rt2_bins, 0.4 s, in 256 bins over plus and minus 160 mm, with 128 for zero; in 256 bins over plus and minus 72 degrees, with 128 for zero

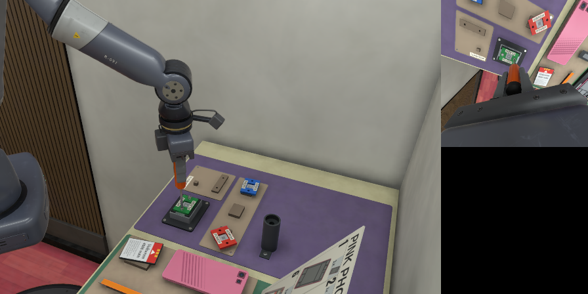R 469 -138 140, 1 0 -100, -12 -99 0, 23. Base. Camera 267 -829 714, 33 75 -57, 92 -39 1

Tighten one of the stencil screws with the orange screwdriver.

0 128 128 134 127 128 153 221 128 128 128
